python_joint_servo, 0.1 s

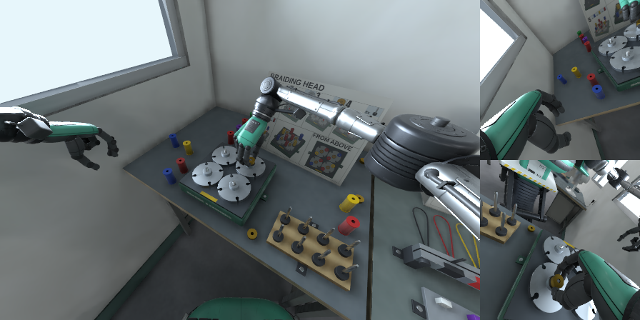R joints 92 14 -86 51 120 -94 -99, 536 -27 90, 0 0 -100, -74 68 0, 19, tips 14 30 123, 23 65 124, 6 63 123, -10 40 64, -21 40 58. L joints 67 97 -57 116 90 -53 6, 467 388 157, 0 0 -100, -97 26 0, 38, tips 15 -20 124, 24 -73 125, 6 -73 126, -10 -40 66, -21 -39 60. Torso joints 217. Base. Head 1 36. Camera 156 1 469, 71 1 -71, 2 -100 0
right.servo_j([1.613, 0.240, -1.502, 0.894, 2.094, -1.644, -1.734])
right.gripper.move(0.019)
right.move_thumb(0.014, 0.030, 0.123)
right.move_index(0.023, 0.065, 0.124)
right.move_middle(0.006, 0.063, 0.123)
right.move_ring(-0.010, 0.040, 0.064)
right.move_little(-0.021, 0.040, 0.058)
left.servo_j([1.178, 1.701, -1.002, 2.031, 1.576, -0.921, 0.113])
left.gripper.move(0.038)
left.move_thumb(0.015, -0.020, 0.124)
left.move_index(0.024, -0.073, 0.125)
left.move_middle(0.006, -0.073, 0.126)
left.move_ring(-0.010, -0.040, 0.066)
left.move_little(-0.021, -0.039, 0.060)
torso.move(0.217)
base.move(0.000, 0.000, 0.000)
head.move(0.017, 0.628)

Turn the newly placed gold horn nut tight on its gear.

right.servo_j([1.602, 0.310, -1.489, 0.997, 2.093, -1.549, -1.592])
right.gripper.move(0.004)
right.move_thumb(0.018, 0.051, 0.116)
right.move_index(0.022, 0.055, 0.122)
right.move_middle(0.006, 0.058, 0.122)
right.move_ring(-0.010, 0.040, 0.061)
right.move_little(-0.021, 0.039, 0.056)
left.servo_j([1.178, 1.703, -1.002, 2.033, 1.576, -0.921, 0.114])
head.move(0.020, 0.629)
